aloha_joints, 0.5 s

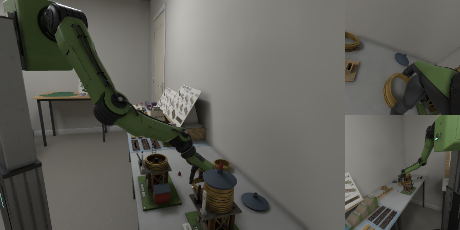R joints -4 39 62 -48 77, 357 -585 55, 0 -4 -100, 31 -95 4, 88, tips 15 -3 125, 24 100 125, 6 100 125, -10 41 57. Torso joints 909. Base. Camera -264 -889 524, 77 59 -26, 61 -79 3
[-0.064, 0.674, 1.079, -0.841, 1.351, 0.92, 0.015, -0.003, 0.125, 0.024, 0.100, 0.125, 0.006, 0.100, 0.125, -0.010, 0.041, 0.057, 0.909, 0.000, 0.000, 0.000]

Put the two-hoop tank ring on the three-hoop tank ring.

[-0.426, 0.857, 1.674, -1.020, 1.467, 0.77, 0.015, 0.009, 0.126, 0.024, 0.094, 0.126, 0.006, 0.094, 0.125, -0.010, 0.043, 0.055, 0.909, 0.000, 0.000, 0.000]
